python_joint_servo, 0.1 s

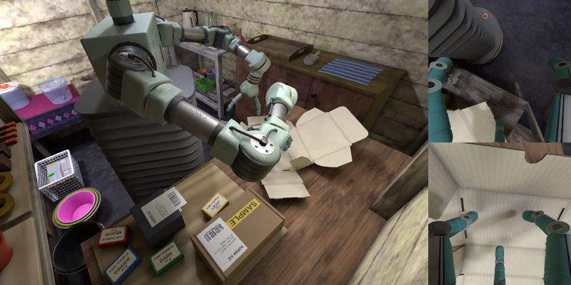R joints 65 41 -78 105 106 -110 39, 472 -204 858, 0 0 -100, 52 85 1, 88, tips 0 -51 146, 46 27 147, -45 26 147. L joints 75 27 -94 92 125 -107 4, 436 128 846, -30 3 -95, 8 100 0, 142, tips 0 93 140, 80 -46 140, -80 -46 141. Torso joints 397. Base. Camera 203 -729 1435, 6 73 -68, 99 -15 -6
right.servo_j([1.137, 0.721, -1.353, 1.837, 1.852, -1.916, 0.672])
right.gripper.move(0.088)
right.move_thumb(0.000, -0.051, 0.146)
right.move_index(0.046, 0.027, 0.147)
right.move_middle(-0.045, 0.026, 0.147)
left.servo_j([1.304, 0.478, -1.637, 1.600, 2.189, -1.876, 0.069])
left.gripper.move(0.142)
left.move_thumb(0.000, 0.093, 0.140)
left.move_index(0.080, -0.046, 0.140)
left.move_middle(-0.080, -0.046, 0.141)
torso.move(0.397)
base.move(0.000, 0.000, 0.000)

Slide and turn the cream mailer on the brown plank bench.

right.servo_j([1.135, 0.733, -1.354, 1.842, 1.851, -1.910, 0.689])
right.gripper.move(0.086)
right.move_thumb(0.000, -0.052, 0.146)
right.move_index(0.045, 0.027, 0.147)
right.move_middle(-0.044, 0.025, 0.147)
left.servo_j([1.300, 0.486, -1.641, 1.643, 2.182, -1.847, 0.121])
left.move_middle(-0.080, -0.046, 0.140)
